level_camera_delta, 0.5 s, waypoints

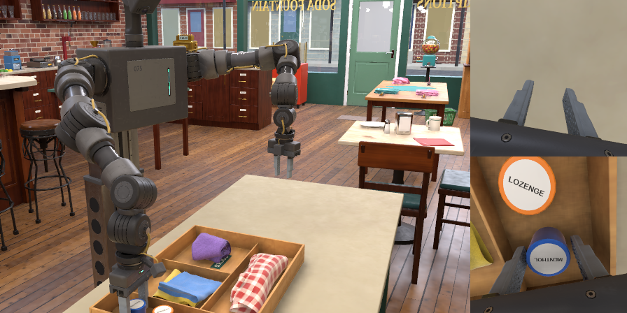R -233 629 945, 0 100 0, -38 0 -92, 58. L 172 505 1608, 0 100 0, 79 0 -61, 40. Base. Camera 657, 0 26 96, 100 0 0

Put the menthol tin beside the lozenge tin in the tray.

R490430500500501500508 L501501500 B500500500
